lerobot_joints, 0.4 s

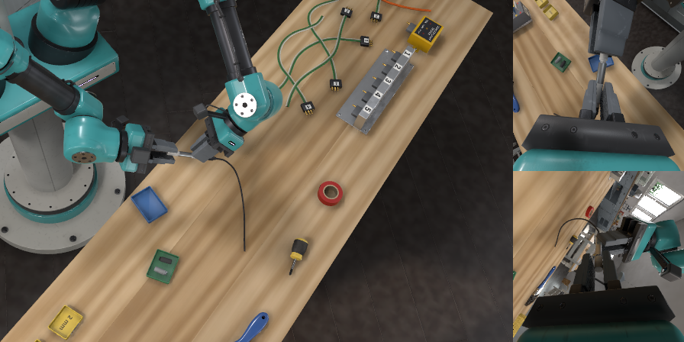R joints -28 34 127 -30 -39 50, 579 91 184, 53 79 -31, -37 54 76, 16. L joints -4 35 87 29 68 -134, 615 152 174, -14 -72 -68, -83 45 -31, 11. Camera 1124 -345 1451, -27 39 -88, 64 76 14
{"right_j1.pos": -28.0, "right_j2.pos": 34.4, "right_j3.pos": 127.0, "right_j4.pos": -29.8, "right_j5.pos": -38.9, "right_j6.pos": 50.4, "right_grip.pos": 17, "left_j1.pos": -3.8, "left_j2.pos": 34.8, "left_j3.pos": 87.2, "left_j4.pos": 29.2, "left_j5.pos": 67.9, "left_j6.pos": -134.1, "left_grip.pos": 11}

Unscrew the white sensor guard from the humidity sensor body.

{"right_j1.pos": -27.9, "right_j2.pos": 34.4, "right_j3.pos": 126.9, "right_j4.pos": -30.4, "right_j5.pos": -38.5, "right_j6.pos": 99.0, "right_grip.pos": 17, "left_j1.pos": -3.8, "left_j2.pos": 34.8, "left_j3.pos": 87.2, "left_j4.pos": 29.2, "left_j5.pos": 67.9, "left_j6.pos": -134.2, "left_grip.pos": 0}
